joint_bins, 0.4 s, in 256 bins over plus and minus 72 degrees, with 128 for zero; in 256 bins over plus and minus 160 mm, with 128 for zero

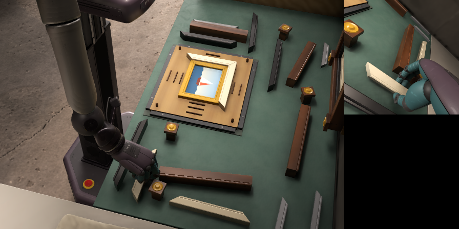R joints 86 71 16 89 52 30 -136, 303 -413 23, 3 0 -100, 99 13 3, 19, tips 15 30 124, 23 64 125, 6 63 125, -10 40 63, -21 40 57. Torso joints 851. Base. Camera 630 -1013 1043, -25 61 -75, 93 38 0

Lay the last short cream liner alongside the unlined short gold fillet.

130 115 131 140 133 123 133 11 128 128 128 128 127 128 128 127 128 128 128 125 128 128 127 128 128 128 128
